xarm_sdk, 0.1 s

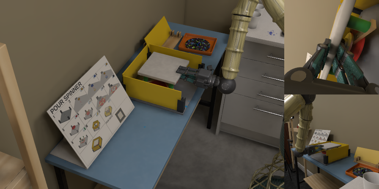R 710 -72 109, 100 -4 2, 2 -1 -100, 16. Base. Camera 331 1327 1173, 30 -71 -64, -92 -38 -1
arm.set_servo_cartesian([709.7, -71.9, 108.8, -88.8, -0.4, -92.5])
arm.set_gripper_position(125)
base.move(0.0, 0.0, 0.0)

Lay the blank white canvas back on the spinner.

arm.set_servo_cartesian([709.5, -71.3, 106.5, -88.6, -0.4, -92.5])
arm.set_gripper_position(3)
